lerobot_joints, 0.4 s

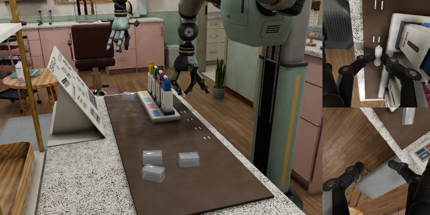R joints 124 41 -127 95 -74 24 85, 564 -298 980, 0 0 -100, 59 81 1, 45, tips 0 -32 145, 23 99 132, 0 30 147, -23 103 129. L joints 107 21 -115 128 -66 -3 14, 385 76 858, 7 0 -100, 100 -1 7, 8, tips 0 17 145, 23 -92 138, 0 -9 147, -23 -92 138. Torso joints 686. Base. Camera 757 1137 1231, -24 -90 -37, -96 26 -3
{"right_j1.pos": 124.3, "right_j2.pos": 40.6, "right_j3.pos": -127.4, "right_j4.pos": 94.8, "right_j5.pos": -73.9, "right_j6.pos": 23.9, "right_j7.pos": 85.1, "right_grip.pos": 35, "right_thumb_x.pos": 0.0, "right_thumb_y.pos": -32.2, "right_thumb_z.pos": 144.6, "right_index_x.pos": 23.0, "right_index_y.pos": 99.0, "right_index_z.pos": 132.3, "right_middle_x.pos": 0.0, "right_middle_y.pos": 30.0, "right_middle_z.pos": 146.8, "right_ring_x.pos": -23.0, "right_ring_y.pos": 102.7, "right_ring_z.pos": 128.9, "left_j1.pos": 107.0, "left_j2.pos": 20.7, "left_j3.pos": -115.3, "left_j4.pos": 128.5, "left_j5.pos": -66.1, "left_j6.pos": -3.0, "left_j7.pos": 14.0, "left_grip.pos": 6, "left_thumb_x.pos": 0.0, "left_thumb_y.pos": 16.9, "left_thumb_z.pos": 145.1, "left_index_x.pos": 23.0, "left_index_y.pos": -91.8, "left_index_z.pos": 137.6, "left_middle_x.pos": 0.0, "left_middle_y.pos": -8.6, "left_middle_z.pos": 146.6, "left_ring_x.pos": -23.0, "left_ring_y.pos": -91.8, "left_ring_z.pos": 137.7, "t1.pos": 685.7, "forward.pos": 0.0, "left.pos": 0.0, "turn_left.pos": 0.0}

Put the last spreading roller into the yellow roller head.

{"right_j1.pos": 124.4, "right_j2.pos": 40.6, "right_j3.pos": -127.4, "right_j4.pos": 94.8, "right_j5.pos": -73.9, "right_j6.pos": 24.0, "right_j7.pos": 85.1, "right_grip.pos": 36, "right_thumb_x.pos": 0.0, "right_thumb_y.pos": -32.7, "right_thumb_z.pos": 144.7, "right_index_x.pos": 23.0, "right_index_y.pos": 103.6, "right_index_z.pos": 127.9, "right_middle_x.pos": 0.0, "right_middle_y.pos": 30.4, "right_middle_z.pos": 146.9, "right_ring_x.pos": -23.0, "right_ring_y.pos": 103.1, "right_ring_z.pos": 128.5, "left_j1.pos": 115.8, "left_j2.pos": 18.4, "left_j3.pos": -107.7, "left_j4.pos": 126.2, "left_j5.pos": -69.0, "left_j6.pos": 10.9, "left_j7.pos": 16.1, "left_grip.pos": 0, "left_thumb_x.pos": 0.0, "left_thumb_y.pos": 13.8, "left_thumb_z.pos": 143.4, "left_index_x.pos": 23.0, "left_index_y.pos": -91.7, "left_index_z.pos": 137.6, "left_middle_x.pos": 0.0, "left_middle_y.pos": -3.7, "left_middle_z.pos": 144.1, "left_ring_x.pos": -23.0, "left_ring_y.pos": -91.7, "left_ring_z.pos": 137.8, "t1.pos": 685.0, "forward.pos": 0.0, "left.pos": -0.1, "turn_left.pos": 0.0}
